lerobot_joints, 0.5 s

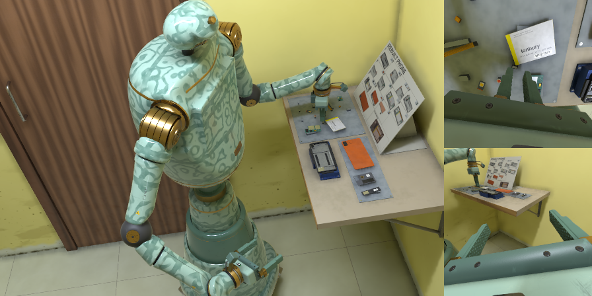R joints -14 38 -8 78 -61 77 -158, 323 -269 912, 46 88 -7, 87 -43 24, 110. L joints 3 12 30 96 146 128 -64, 319 460 864, 1 -1 -100, 16 -99 1, 20. Torso joints 460. Base. Camera 741 -1170 2285, -36 64 -68, 92 37 -14
{"right_j1.pos": -14.2, "right_j2.pos": 38.3, "right_j3.pos": -8.5, "right_j4.pos": 78.3, "right_j5.pos": -61.3, "right_j6.pos": 76.9, "right_j7.pos": -158.5, "right_grip.pos": 100, "left_j1.pos": 3.3, "left_j2.pos": 12.0, "left_j3.pos": 29.8, "left_j4.pos": 95.8, "left_j5.pos": 145.6, "left_j6.pos": 127.5, "left_j7.pos": -64.1, "left_grip.pos": 18, "t1.pos": 459.8, "forward.pos": 0.0, "left.pos": 0.0, "turn_left.pos": 0.0}

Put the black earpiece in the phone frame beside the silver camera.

{"right_j1.pos": -14.2, "right_j2.pos": 38.2, "right_j3.pos": -8.5, "right_j4.pos": 78.1, "right_j5.pos": -61.3, "right_j6.pos": 77.0, "right_j7.pos": -158.6, "right_grip.pos": 100, "left_j1.pos": 5.1, "left_j2.pos": 10.3, "left_j3.pos": 32.1, "left_j4.pos": 91.7, "left_j5.pos": 144.6, "left_j6.pos": 123.5, "left_j7.pos": -66.2, "left_grip.pos": 18, "t1.pos": 460.1, "forward.pos": -0.1, "left.pos": 0.0, "turn_left.pos": 0.0}
